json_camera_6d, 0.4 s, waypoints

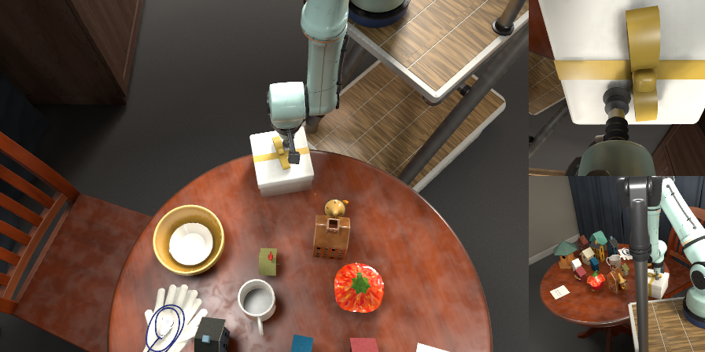R 57 -81 1289, 5 39 92, -92 37 -10, 40. Camera 1264, -6 -39 -92
{"arm": {"position": [0.057, -0.081, 1.289], "rotation": [0.385, 0.841, -0.379, -0.921, 0.375, -0.105], "gripper": 0.040}}

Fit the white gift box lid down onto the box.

{"arm": {"position": [0.057, -0.121, 1.210], "rotation": [0.385, 0.841, -0.379, -0.921, 0.374, -0.106], "gripper": 0.040}}
